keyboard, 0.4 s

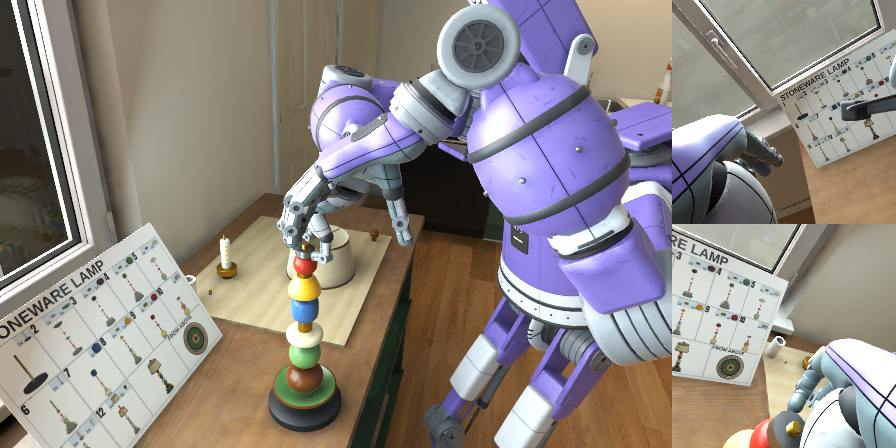R -39 396 693, -1 100 -2, -70 0 72, 22, tips 16 21 107, 17 73 108, 7 43 67, -10 41 60. L 23 240 475, 0 100 0, 100 0 -9, 96, tips 15 12 123, 21 -106 124, 4 -106 125, -13 -107 122. Base. Camera 722, 1 44 90, 100 -3 0

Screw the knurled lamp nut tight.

R> r2 middle 0 -1 3 ring 0 -1 3
